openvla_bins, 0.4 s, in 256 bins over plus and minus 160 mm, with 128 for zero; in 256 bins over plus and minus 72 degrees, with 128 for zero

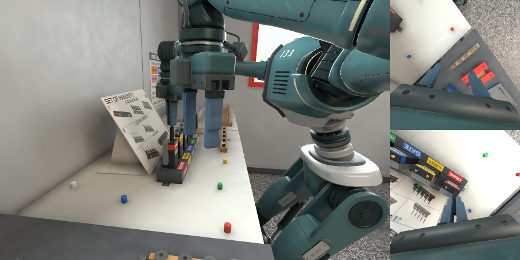R -74 -27 678, -1 97 26, 60 22 -77, 7. L 8 5 347, -2 97 25, 44 24 -87, 67. Base. Camera 346, 2 -97 -26

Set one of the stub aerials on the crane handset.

128 129 128 127 188 144 0 128 128 128 128 128 128 154 128 128 128
